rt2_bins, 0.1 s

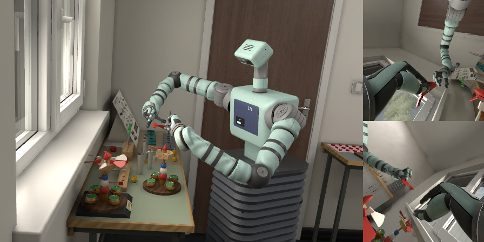R 511 -156 276, 47 70 -54, 12 55 83, 10, tips 13 24 104, 13 55 105, 5 37 63. L 498 1 303, 17 -87 -47, 29 50 -82, 0, tips 13 -35 105, 14 -44 106, 5 -38 52. Base. Camera 1144 1347 689, -46 -86 -23, -89 45 9

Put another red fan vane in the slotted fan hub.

0 128 139 135 137 121 137 222 128 128 128 128 128 128 128 128 128 128 128 128 128 128 128 255 128 128 128 128 128 128 128 128 128 128 128 128
